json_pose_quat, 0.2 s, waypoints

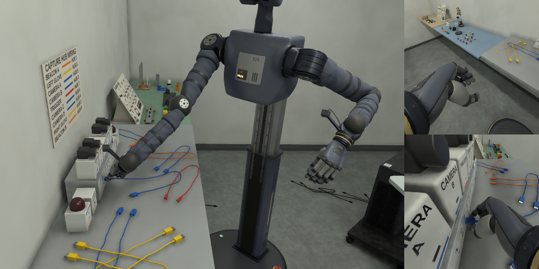R 578 -354 45, 35 -50 -79, -81 -59 1, 0, tips 10 40 121, 15 66 126, 6 40 64, -9 38 59, -20 38 54. L 263 372 241, 19 -49 -85, -93 -36 0, 30, tips 15 -24 124, 21 -69 125, 4 -69 125, -12 -70 122, -27 -72 109. Base. Camera 1240 690 776, -71 -58 -40, -65 76 5
{"right": {"position": [0.578, -0.354, 0.045], "rotation": [0.150, 0.843, -0.430, 0.287], "gripper": 0.000, "thumb": [0.010, 0.040, 0.121], "index": [0.015, 0.066, 0.126], "middle": [0.006, 0.040, 0.064], "ring": [-0.009, 0.038, 0.059], "little": [-0.020, 0.038, 0.054]}, "left": {"position": [0.263, 0.372, 0.241], "rotation": [0.153, 0.795, -0.543, 0.224], "gripper": 0.030, "thumb": [0.015, -0.024, 0.124], "index": [0.021, -0.069, 0.125], "middle": [0.004, -0.069, 0.125], "ring": [-0.012, -0.070, 0.122], "little": [-0.027, -0.072, 0.109]}, "base": [0.000, 0.000, 0.000]}

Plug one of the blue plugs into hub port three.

{"right": {"position": [0.577, -0.353, 0.044], "rotation": [0.143, 0.849, -0.415, 0.293], "thumb": [0.011, 0.046, 0.119], "index": [0.016, 0.058, 0.124], "ring": [-0.010, 0.038, 0.058], "little": [-0.019, 0.038, 0.054]}, "left": {"position": [0.265, 0.371, 0.241], "rotation": [0.153, 0.795, -0.543, 0.223], "index": [0.021, -0.069, 0.126]}}
